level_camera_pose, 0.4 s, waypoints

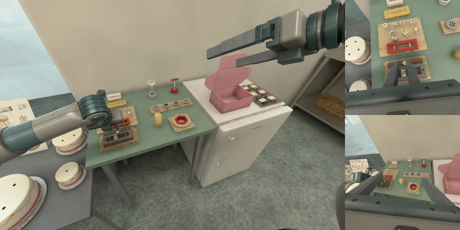R 154 143 393, -59 50 63, 81 35 47, 128. L -284 493 452, -17 86 48, 94 1 33, 22. Base. Camera 575, 0 67 74, 100 0 0
R539536348441550563581535547128 L429623363483586548594501533022 B500500500

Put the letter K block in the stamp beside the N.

L420625403488590541597501526025
